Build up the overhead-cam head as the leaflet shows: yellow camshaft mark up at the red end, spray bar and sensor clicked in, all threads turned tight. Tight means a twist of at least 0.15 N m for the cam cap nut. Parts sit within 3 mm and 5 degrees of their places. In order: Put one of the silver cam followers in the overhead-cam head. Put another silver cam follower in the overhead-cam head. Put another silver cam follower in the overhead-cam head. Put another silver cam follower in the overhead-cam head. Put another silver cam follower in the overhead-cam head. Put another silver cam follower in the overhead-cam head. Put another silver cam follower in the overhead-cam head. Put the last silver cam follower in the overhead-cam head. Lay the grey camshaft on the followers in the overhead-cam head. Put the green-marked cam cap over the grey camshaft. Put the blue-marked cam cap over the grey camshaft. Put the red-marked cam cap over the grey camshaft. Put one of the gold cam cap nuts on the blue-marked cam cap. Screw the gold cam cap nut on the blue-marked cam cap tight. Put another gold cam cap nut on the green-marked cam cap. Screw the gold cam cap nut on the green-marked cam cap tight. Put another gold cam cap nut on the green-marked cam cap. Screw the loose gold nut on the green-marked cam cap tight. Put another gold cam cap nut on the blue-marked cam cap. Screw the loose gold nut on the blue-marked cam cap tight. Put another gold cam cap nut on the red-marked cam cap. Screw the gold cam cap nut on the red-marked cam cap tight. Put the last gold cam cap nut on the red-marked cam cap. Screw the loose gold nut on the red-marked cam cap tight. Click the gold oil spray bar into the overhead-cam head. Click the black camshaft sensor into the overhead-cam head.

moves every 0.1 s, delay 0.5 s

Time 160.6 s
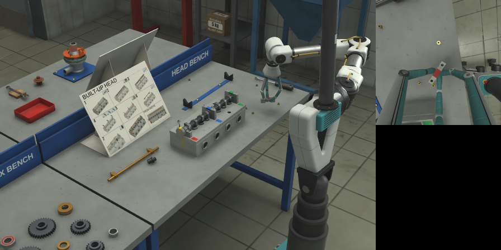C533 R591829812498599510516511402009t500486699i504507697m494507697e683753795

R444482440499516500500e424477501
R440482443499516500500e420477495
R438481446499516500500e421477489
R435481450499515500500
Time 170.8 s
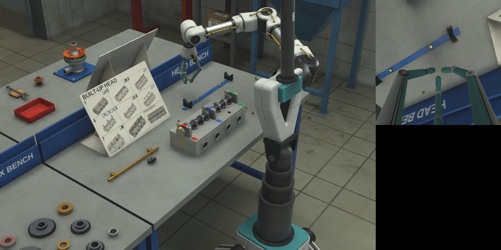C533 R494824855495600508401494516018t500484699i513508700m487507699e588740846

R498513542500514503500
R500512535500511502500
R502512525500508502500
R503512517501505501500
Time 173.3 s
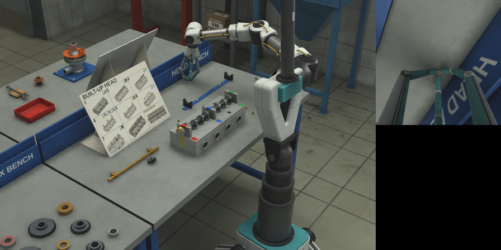C533 R494843896490599507421488560009t500489699i509505700m490506699e582755845

Rm507497498
Rt500505498
hold
hold
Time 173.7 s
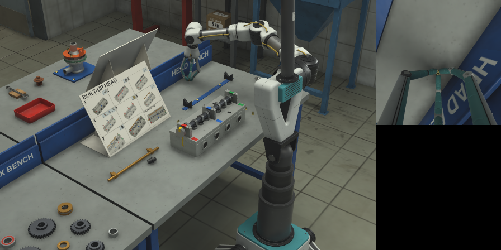C533 R494843896490599507421488560007t500490699i508505700m491505699e582755845

R503498496
R507498493
R511498489
R514498486
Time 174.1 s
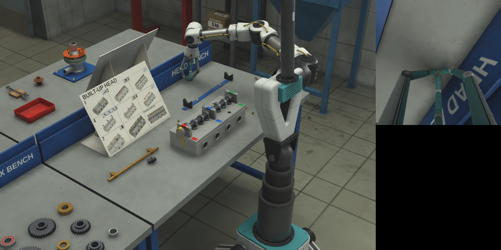C533 R494843896490599507421488560006t500491699i508505700m491505699e582755845

R516499485
R515499485
R513499487
R510498489
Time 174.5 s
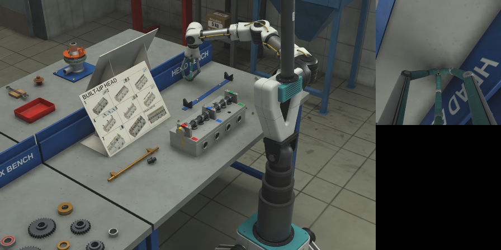C533 R495843895490599508421488560006t500491699i508505700m491505699e583755846

hold
hold
hold
hold
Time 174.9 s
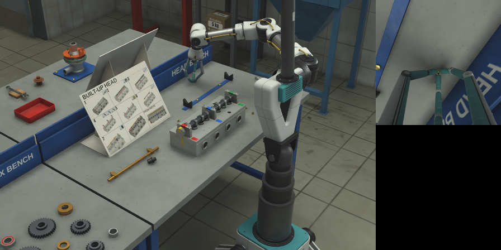C533 R500843891490599508421487560006t500491699i508505700m491505699e590754849

Rt500503499i495497498m505497498
Rt500501499i498499499m502499499
Rt500499500i501500500m499500500
Rt500499500i501501500m499501500
Rt500498500i502501500m498501500
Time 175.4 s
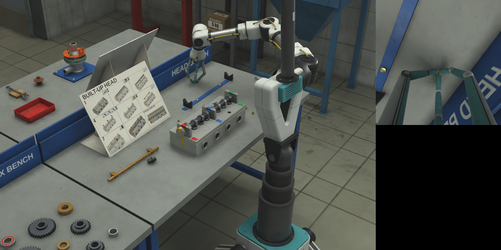C533 R502843889490599508421488560006t500491699i508505700m491505699e594753850

Rt500498500i502501500m498501500
Rt500497500i503502500m497502500
Rt500497500i503502500
hold
hold
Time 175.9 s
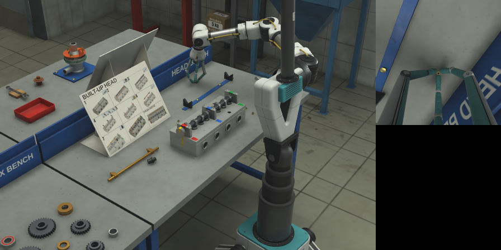C533 R502843889490599508421488560009t500490699i509505700m490506700e594753850

hold
R500492499t500499501e497496499
R500484499
R500473498
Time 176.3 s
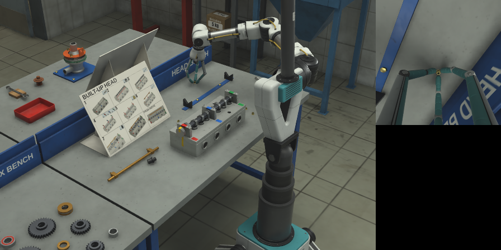C533 R502843889490599508421488560016t500486699i512507700m487508700e594753850

R501467498
R501464498
R501467498
R500476498
hold
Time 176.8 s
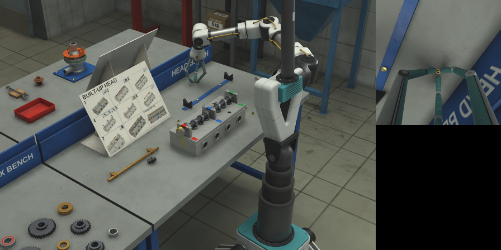C533 R502842889490599508421488560018t500484700i513508700m487508700e594752849

R500494499
hold
hold
hold
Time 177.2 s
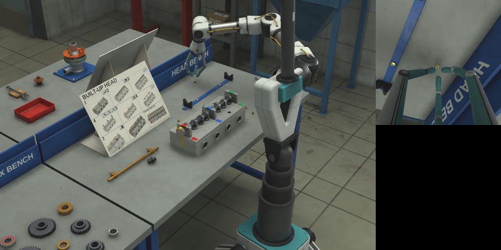C533 R502833889490599508421488560018t500484700i513508700m487508700e595747849

Rt500496501i504502501m496502501
Rt500477505i520512505m480511505
Rt500450505i545526505m455526505
Rt500440501i559534500m441534500
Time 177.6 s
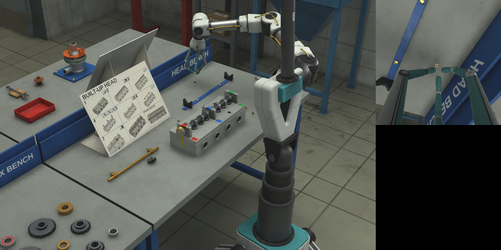C533 R502828889490599508421488560018t500484700i513508700m487508700e595746849

Rt500445494i549528494m451528494
Rt500469494
hold
hold
hold
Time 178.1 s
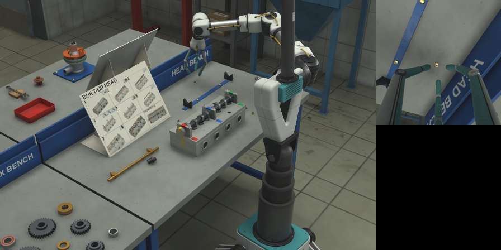C533 R502828889490599508421488560069t500458705i535520705m465520705e595746849

R500492498t500505500i495497500m506497500
R500485498t500511500i490494500m511494500e498492498
R500475498t500512500i490494500m511494500
R500469498t500511500i490494500m510494500
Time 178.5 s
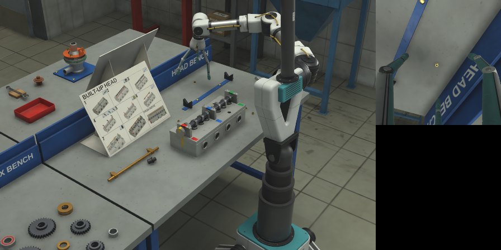C533 R502828889490599508421488560175t500404700i583548699m417548699e595746849

R500462498t500511500i490494500m511494500
R500458499500498499500t500511500i490494500m511494500
R500460499501486498500t500511500i490494500m511494500
R500465499501471496500t500511500i490494500m511494500
R500473498502457495500t500511500i490494500m511494500e489492495
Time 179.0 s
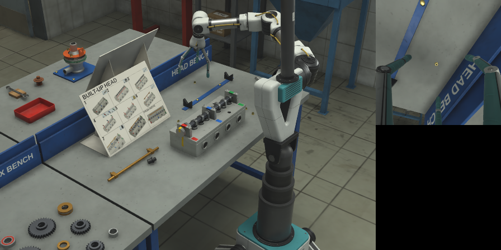C533 R502825889490599508421488560157t500415700i574543700m427542699e595744849

R500477499502449494500t500511500i490494500m511494500
R500480499502445494500t500511500i490494500m511493500
R499481499502443494500t500511500i490494500m511493500
R499483499502442495500t500511500i489494500m510494496e485501496
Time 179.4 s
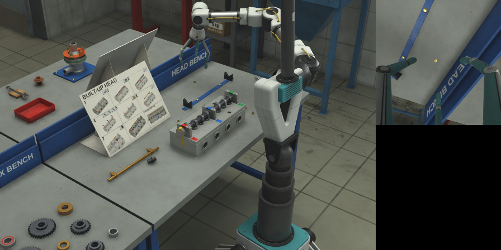C533 R502813889491599508419488557128t500429700i561535700m440535699e594739848

R499484499501442495500t500512496i489494494m510494484e485500494
R500492498501442495500t500512486i489494484m510494474e487501495
R500501498500442496500t500512476i490494473m510494474
R500511498500442496500t500512473i491495475m509495484
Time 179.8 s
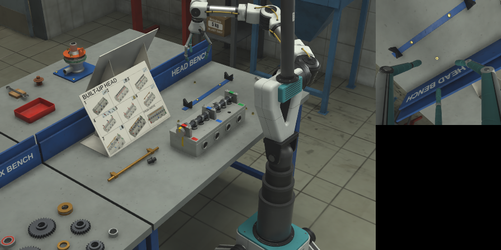C533 R502805889493600505401493509097t500444700i548528700m454527699e591737846

R499516499500443496500t500511483i492495485m509495494
R499519499500446497500t500510493i492495495m508495499e489516500
R500523499499451497500t500509499i492495499m504497500e491516499
R500532498499466498500i495497499m504497500e494516500
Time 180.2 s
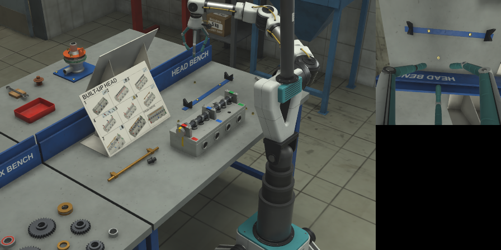C533 R502800889496600503415498447063t500460694i533519692m470517683e587736845

R500541499500481499500t500506500i495498500m504498500
R500549498t500502499i498499499m503499499
R501552498t500504498i495498498m504498498
R501551498t500501500i499500500m501500500
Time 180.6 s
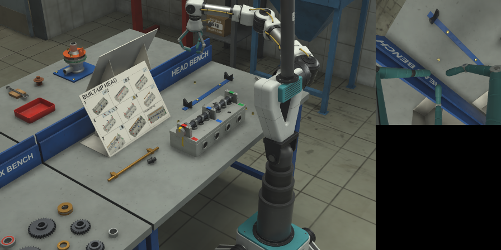C533 R502805889499600501463500407035t500475668i521512668m481511668e584740845

R501548498t500503499i497498499m503498499
R500543499t500500501i501500501m499501501
R500538498e495520500
R500533498m498501501e495516499
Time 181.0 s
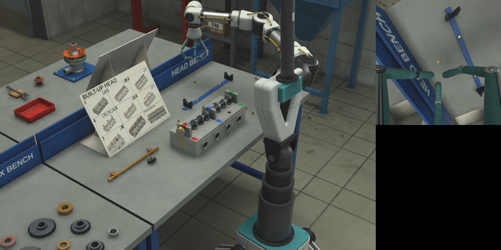C533 R502817889500600500492500400021t500483668i515509667m486508667e584746845

R500527498e495513499
R501522498
R501517499
R501510499
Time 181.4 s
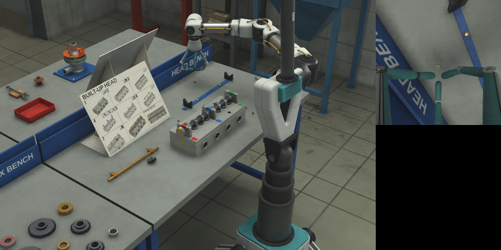C533 R502834889500600500492500400015t500486667i512507666m489507666e584754847

hold
R500501498
hold
hold
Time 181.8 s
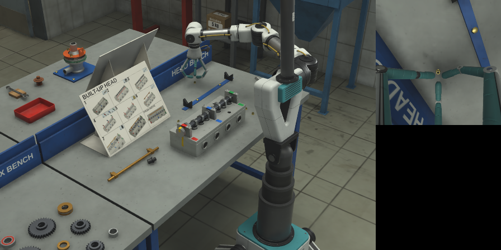C533 R502844889500600500492500400018t500485668i513508667m487508667e584758846

hold
R501504499500501500500
R501509499499503500500
R501512499
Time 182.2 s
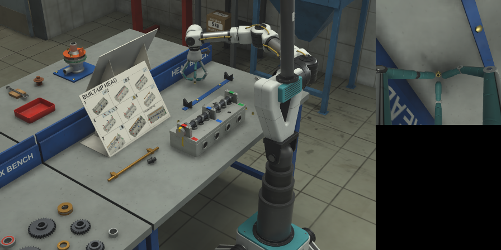C533 R502847889500600500492500400018t500485668i513508667m487508667e584760847

R500510498
R500506498
hold
hold
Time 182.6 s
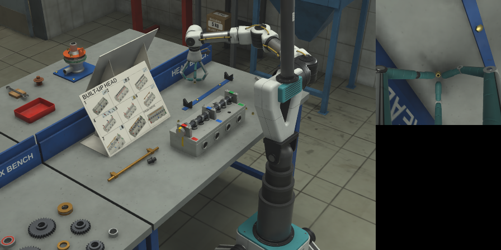C533 R502848889500600500492500400018t500485668i513508667m487508667e583760846

Rt500503500i498499500m502499500
Rt500505500i496498500m504498500
Rt500505500
Rt500505500i496498500m504498500
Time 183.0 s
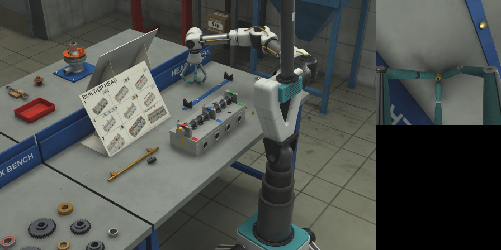C533 R502851889500600499490499401018t500485668i513508667m487508667e583762846

Rt500505500i496498500m504498500
Rt500501500i500500501m500499500
Rt500502498i498498498m503498498
Rt500504496i495496496m506496496
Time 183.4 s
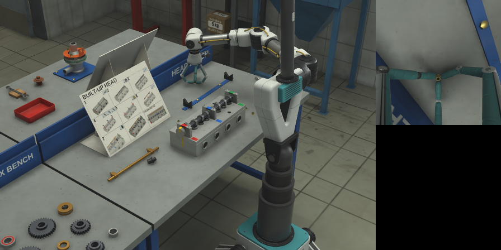C533 R502851889500600499490499401012t500489668i511506667m489506667e583763846

Rt500506496i492495495m508496495
Ri493496496m507496496
hold
hold
R501492494501498500500
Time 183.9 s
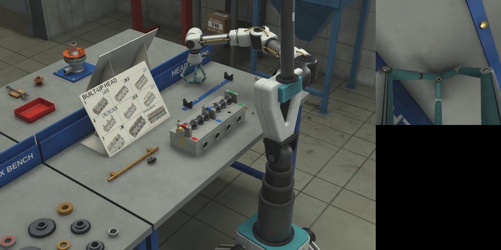C533 R502851889500600499490499401008t500491668i509506668m491505668e583763846

R501485489501495500500
R503479475500489501500
R504478462500482500500e520487507
R505476446500473500500e524484508
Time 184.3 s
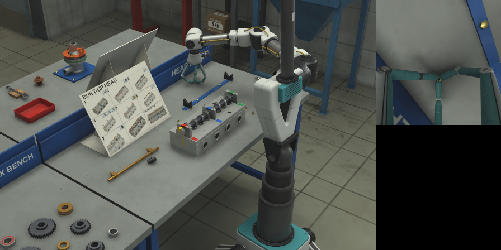C533 R502851889500600499490499401006t500492667i509505667m492505667e583763846

R506475434500466500500e525483507
R506474424499459500500e524485506
R507474419499454500500e519486504
R507474417499450499500e513487502
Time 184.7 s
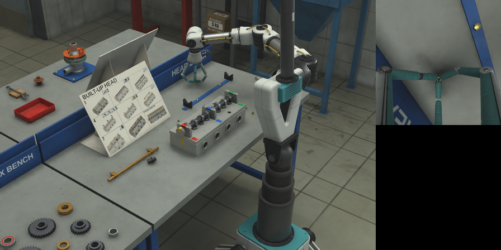C533 R502847885500600500497500400006t500492667i509505667m492505667e585761847

R507473416499447499500e506487500
R507473416499446499500e502487499
R507474416499445500500e498487498
R507474416499445500500
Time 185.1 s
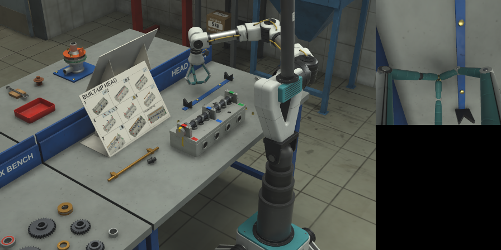C533 R504840864499600500534501406006t500492667i509505667m492505667e594755850

R508474416499445499500
R508474416500446499500
R507475418500448499500e476487491
R507476421499452499500e473486489
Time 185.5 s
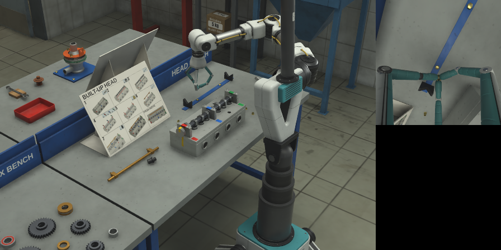C533 R507832838500600500581500441006t500492667i509505667m492505667e598750850

R506478426499456500500e473486488
R506480432499462500500
R506483440499468500500
R505486448499474500500
